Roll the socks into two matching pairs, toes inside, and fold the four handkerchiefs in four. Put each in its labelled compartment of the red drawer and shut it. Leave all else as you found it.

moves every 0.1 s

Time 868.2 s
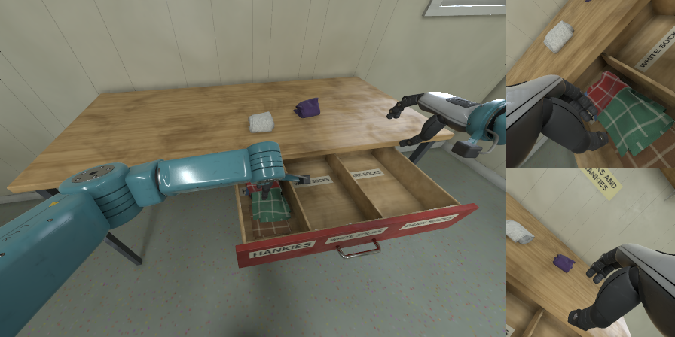C545 R587561347492586550486450585059t515510624i521584625m504584625e623569248 L505609338501600494508494400031t515476625i521430625m504430625e435564299 E500545

L506512504497498500500t500507500i500493500m500493500
L506513504496497500500t500502500i500498500m500498500
L507514503496497499500t500507500i500494500m500494500
L507515504496497499500t500502500i500498500m500499500
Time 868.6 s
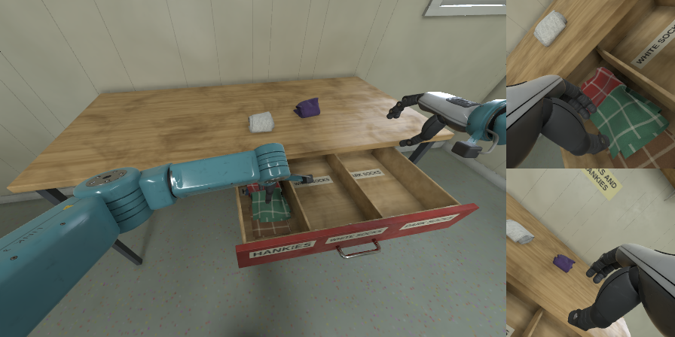C545 R587561347492586550486450585059t515510624i521584625m504584625e623569248 L508615339501599489512489401041t515481625i521425625m504425625e439566299 E500545

L507515504497498499500t500507500i500493500m500493500
L506514504497498500500t500502500i500499500m500499500
L505512503497498500500t500507500i500494500m500494500
L504510503498498499500t500510500i500490500m500490500
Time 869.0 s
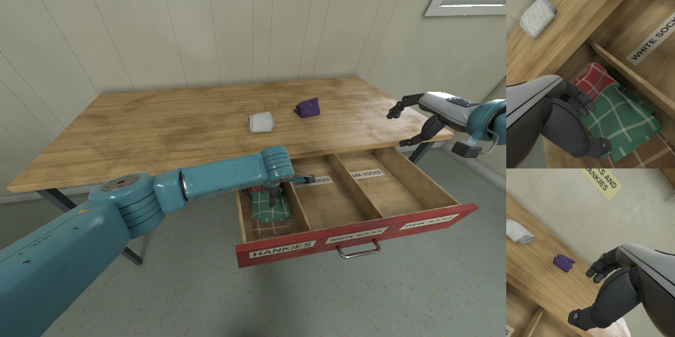C545 R587561347492586550486450585059t515510624i521584625m504584625e623569248 L510621340502599484515484402051t515486625i521420625m504420625e444568297 E500545

L503506502499499499500
hold
hold
hold
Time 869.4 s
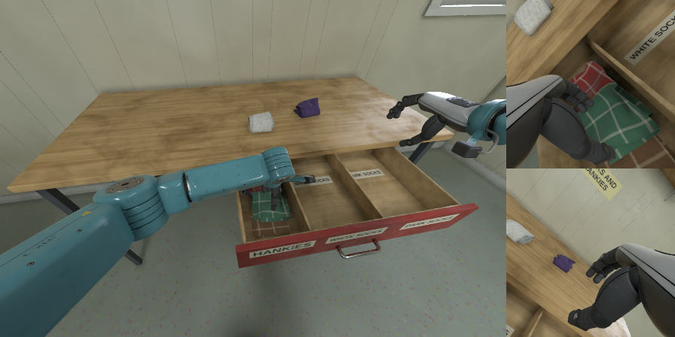C545 R587561347492586550486450585059t515510624i521584625m504584625e623569248 L511622341503598483516483403069t515495625i521411625m504411625e445568297 E500545

L498491500502500501500
L497481499503500501500
L496475500504500501500
L496474501505500501500t500501500e493486505
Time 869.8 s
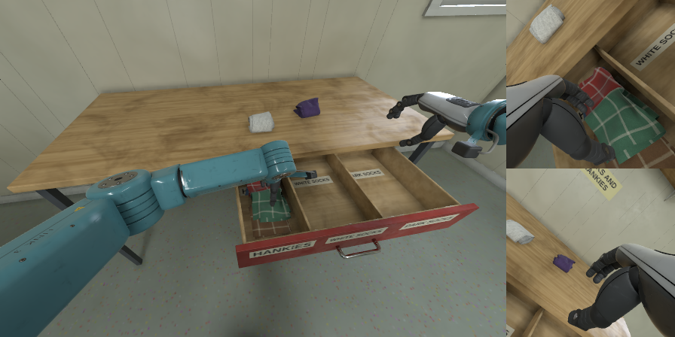C545 R587561347492586550486450585059t515510624i521584625m504584625e623569248 L510614341502599488516488402070t515495625i521411625m504411625e443566298 E500545

L496472502505500501500
L496470504505500501500t500503500i500497500m500497500
L496469506506500501500
L496467508507500501500i500497500
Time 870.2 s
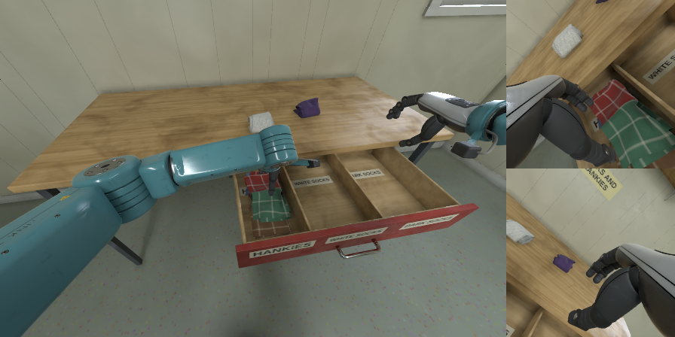C545 R587561348492587550486450585059t515510624i521584625m504584625e623569248 L508601343501600497516497401075t515498625i521408625m504408625e441560300 E500545

L496466511508500501500t500504500i500496500m500496500
L494467513507500502500i500497500m500497500
L493472516507500502500t500505500i500495500m500495500e497481504
L493476519507499501500i500497500m500497500
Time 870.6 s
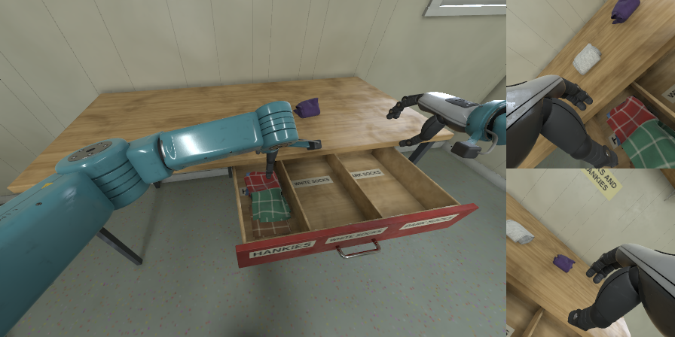C545 R587561348492586550486450585059t515510624i521584625m504584625e623569248 L505588350499600508516508402084t515503625i521403625m504404625e440553302 E500545

L494480521506500501500t500505500i500495500m500495500
L495482523505500501500t500503500i500498500
L496485526504500501500t500504499i500496500m500495500
L497487528504500500500
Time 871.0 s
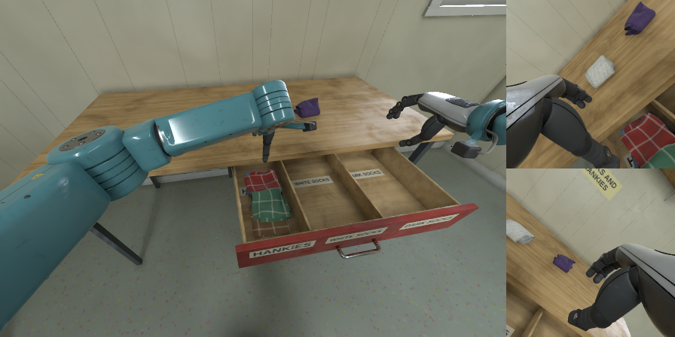C545 R587561348492586550486450585059t515510624i521584625m504584625e623569248 L503581361497599514516515402094t515507624i521398625m504399625e440548303 E500545

L497490529504500500500t501504499i500496499m500496500
L498492528504500501500t501502500i500499500m500498500
L499494527504500501500t500504499i500497499m500497500
L499496524504500500500
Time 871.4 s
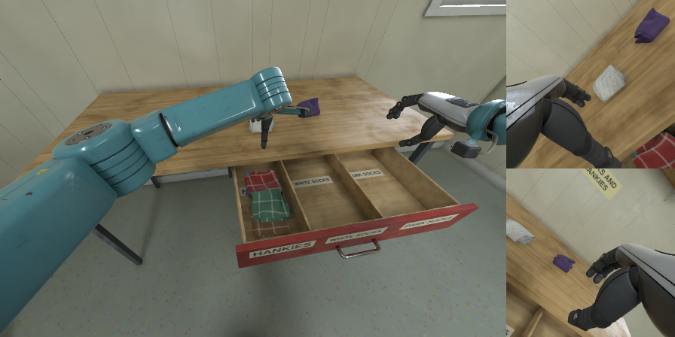C545 R587561348492586550486450585059t515510624i521584625m504584625e623569248 L503578373496598519516520403096t515511623i521395625m504395626e444545303 E500545

L499498514
L499500505
hold
hold
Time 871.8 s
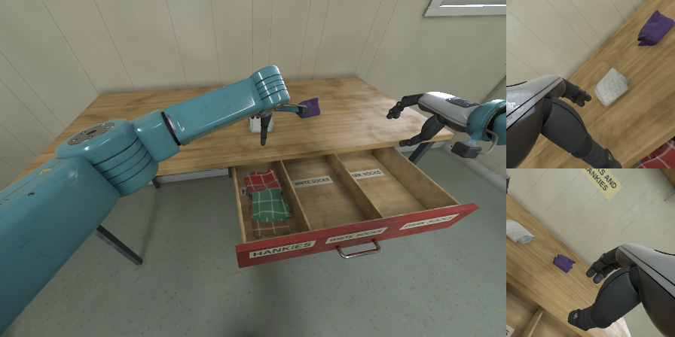C545 R587561348492586550486450585059t515510624i521584625m504584625e623569248 L502577375497598521516521404096t515513623i521396625m504394626e446545303 E500545

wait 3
L499500500
L498500499 B501499500
L497500499 B501498499
L496500499 B501497499
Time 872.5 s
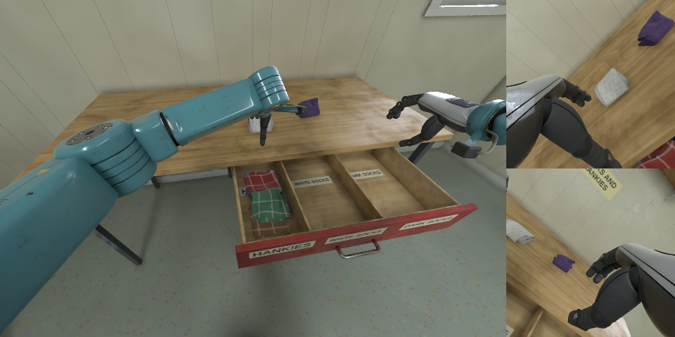C545 R587561348492587550486450585059t515510624i521584625m504584625e623569248 L502577375497598521516521404096t515513623i521396625m504394626e445545303 E500545

L495500498e493497501 B501497499
L493500498 B502496499
L492500498 B503495498
L491500498 B503494498
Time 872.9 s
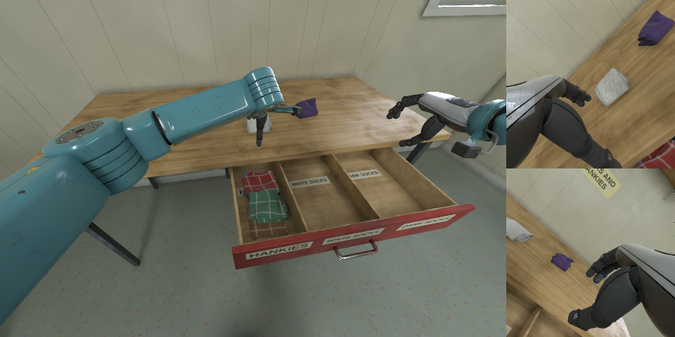C545 R587561348492586550486450585059t515510624i521584625m504584625e623569248 L499577374497598521516521404096t515513623i521396625m504394626e441545303 E500545

L490500497500499500500 B503493498
L489499497 B503492498
L488500497 B503491497
L487500496499499500500 B503491497
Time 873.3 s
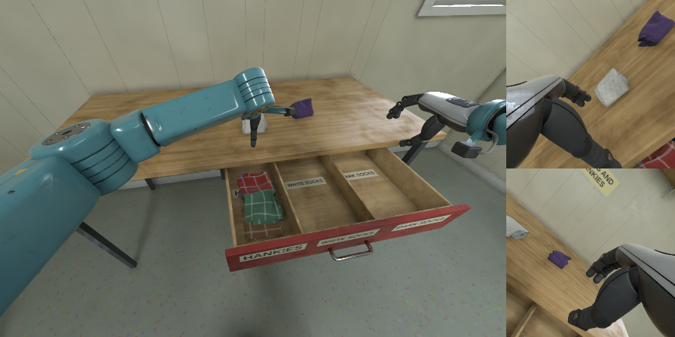C545 R587561348492586550486450585059t515510624i521584625m504584625e623569248 L494577373497598521517521404096t515513623i521396625m504394626e436545303 E500545

L486500495 B504491497
L485500495 B504490497
L484501496500499500500 B505489496
L484500495 B505488496
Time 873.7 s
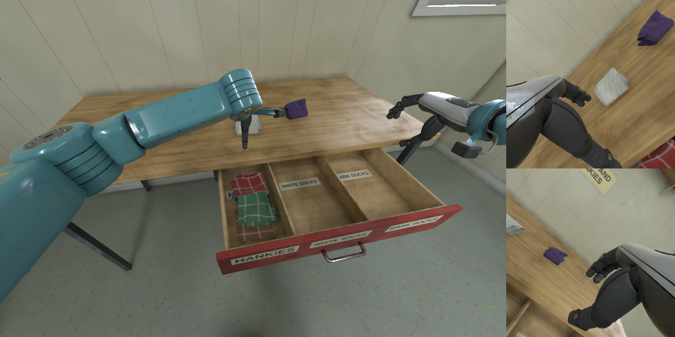C545 R587561348492586550486450585059t515510624i521584625m504584625e623569248 L488577371497598521518521404096t515513623i521396625m504394626e430546303 E500545

L482500495 B505488496
L481500494500499500500 B505488496
L481500494e482498497 B505487496
L481500494499499501500 B506486496
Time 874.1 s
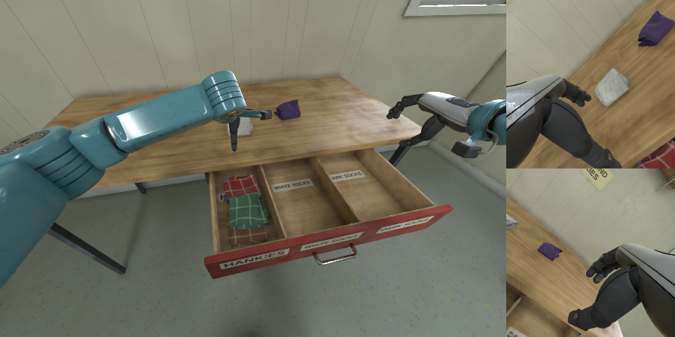C545 R587561348492586550486450585059t515510624i521584625m504584625e623569248 L480577369497598521519521404096t515513623i521396625m504394626e422547301 E500545

L480500493 B506486496
L479500493500499500500 B506486496
L478500493 B506486495
L479500493500499500500 B506485495
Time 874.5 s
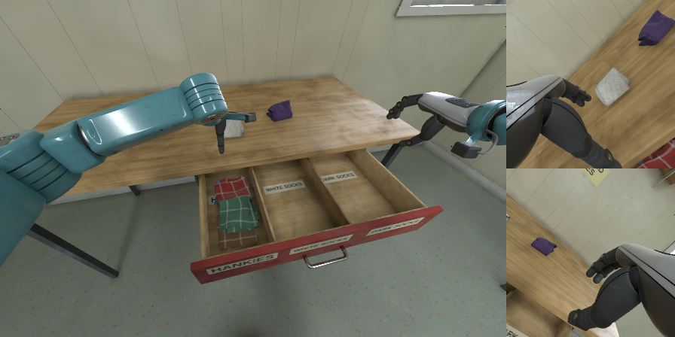C545 R587561348492586550486450585059t515510624i521584625m504584625e623569248 L471577366496598521520521404096t515513623i521396625m504394626e413548299 E500545

L479500493 B506485495
L478500493500498500500 B506485495
L477500492 B506485495
L478500492e480498491 B506484496
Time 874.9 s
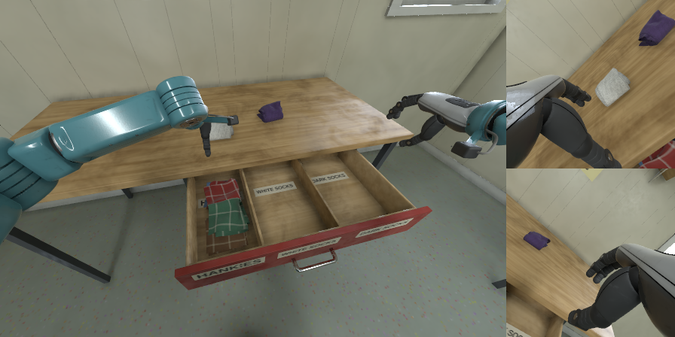C545 R587561348492586550486450585059t515510624i521584625m504584625e623570248 L462577362496598521522521405096t515513623i521396625m504394626e405549296 E500545

L478500492499499500500e480497490 B507484496
L477500492e481498490 B507484495
L477500492500499500500 B506485495
L478500492500499500500 B506485495
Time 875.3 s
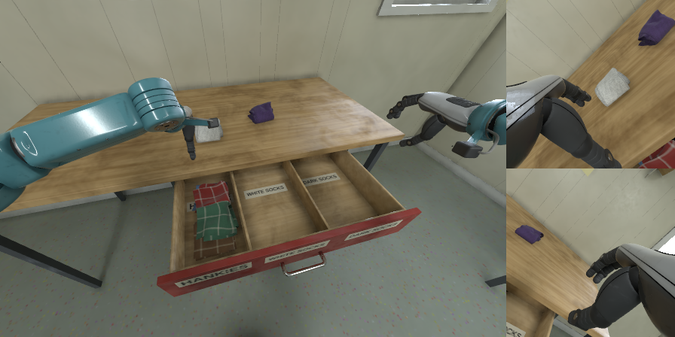C545 R587561347492587550486450585059t515510624i521584625m504584625e623569248 L452577359495598521523521405096t515513623i521396625m504394626e396548291 E500545

L478500491 B506485495
L479500492499499500500 B506485495
L479500492500498500500 B506485495
L479500492 B506485495
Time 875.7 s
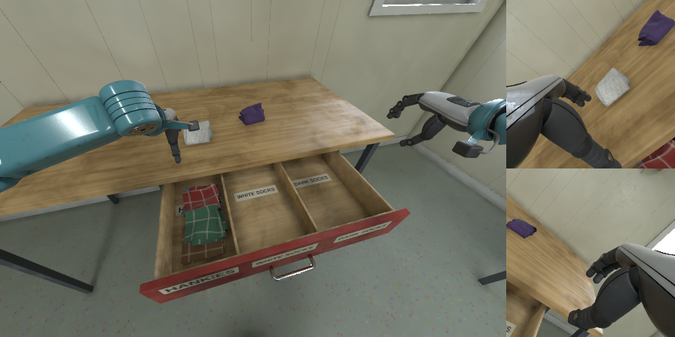C545 R587561347492586550486450585059t515510624i521584625m504584625e623569248 L443577355495598520525521405096t515513623i521396625m504394626e388548286 E500545

L479500492500499501500 B506485496
L480500492 B506486496
L481500492500499500500 B506487496
L481500492e486496485 B506487496
